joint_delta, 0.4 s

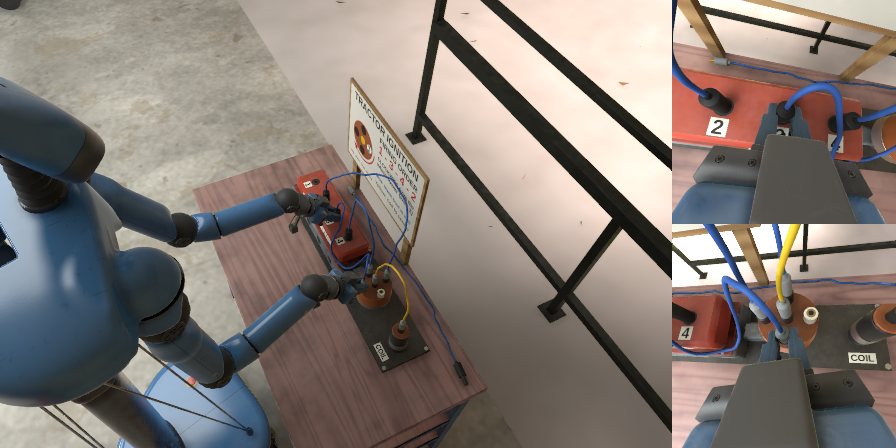R joints -1 1 99 -5 -53 7, 609 -222 950, 74 -6 -67, -9 -100 0, 16. L joints -16 25 67 -1 -47 2, 721 32 945, 69 -18 -70, -26 -97 0, 21. Torso joints 775. Base. Camera 40 -757 2319, 39 45 -81, 77 -64 1

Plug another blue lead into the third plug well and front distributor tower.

R498493508494505502515 L500493512500495500515
